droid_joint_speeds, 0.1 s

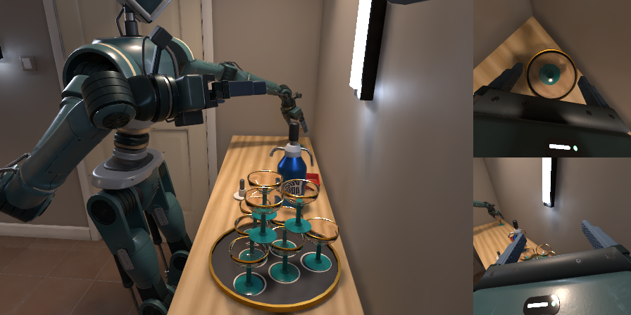R joints -7 58 45 108 -55 66 -59, 418 -396 480, 68 73 -7, 71 -64 28, 110. L joints 63 64 -84 40 -95 44 23, 506 701 104, 34 31 -89, 66 -75 -1, 110. Torso joints 485. Base. Camera 531 -945 588, -19 91 -37, 98 20 -1

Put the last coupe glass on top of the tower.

[0.00, 0.00, 0.00, 0.00, 0.00, 0.00, 0.00, 0.00, -0.04, -0.26, 0.09, -0.50, 0.19, -0.02, -0.36, 0.08, 0.001, 0.000, 0.000, 0.00]
